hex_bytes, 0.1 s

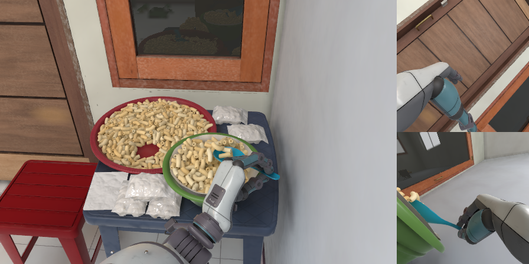R 131 535 547, 78 27 56, 8 -94 34, 0, tips 20 45 153, 34 65 154, 10 65 154. L -827 455 869, 90 2 43, 40 28 -87, 119, tips 21 13 152, 30 -130 154, 6 -130 154. Camera 1351, -1 61 79, 100 2 0

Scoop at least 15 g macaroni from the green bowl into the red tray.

7F08138067B482787CFFF800800800800800800800800800800800800800800800000800800800800800800800800800
